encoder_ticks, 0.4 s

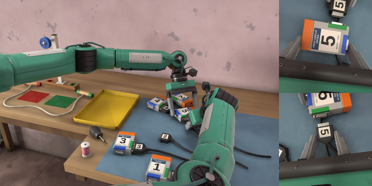R joints 78 2 -79 49 -81 61 -45, 751 137 28, 6 61 -79, 100 -10 0, 39. L joints 82 30 -84 47 -66 81 -82, 776 240 25, -5 -51 -86, -100 9 1, 96. Torso joints 527. Camera 270 -464 544, 35 81 -46, 92 -40 0
2931,2071,1150,2609,1131,2738,1530,39,2978,2390,1088,2585,1297,2968,1118,96,527

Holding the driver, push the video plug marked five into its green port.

2928,2062,1150,2593,1132,2737,1523,28,2970,2384,1087,2572,1292,2958,1109,85,527
